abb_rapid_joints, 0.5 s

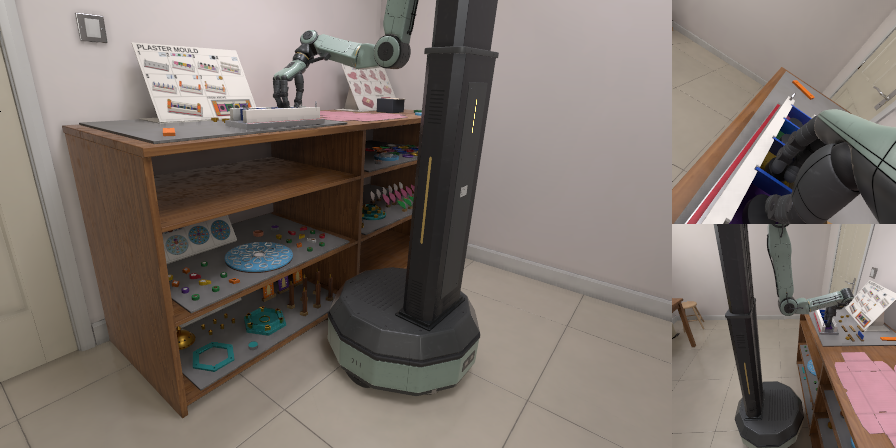R joints -8 1 102 40 -96 -71, 435 189 954, -7 6 -100, 5 100 5, 27, tips 19 30 149, 31 76 150, 8 76 150, -13 49 79. Torso joints 826. Base. Camera -679 1173 1045, 62 -70 -35, -74 -67 2
MoveAbsJ [-7.8,1.3,101.7,40.3,-96.4,-71.1], vmax, fine, tool0;
g_MoveTo 26.6;
Set_thumb [19.0,30.2,148.5];
Set_index [30.9,75.9,150.4];
Set_middle [7.8,76.1,150.1];
Set_ring [-13.3,48.9,78.9];
Set_torso [826.1];
Set_base [0.0,0.0,0.0];

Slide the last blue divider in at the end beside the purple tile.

MoveAbsJ [-5.3,1.3,108.0,39.3,-96.9,-62.7], vmax, fine, tool0;
g_MoveTo 20.7;
Set_thumb [19.6,35.8,148.5];
Set_index [31.0,76.3,150.3];
Set_middle [7.8,76.2,150.0];
Set_ring [-13.3,47.9,79.8];
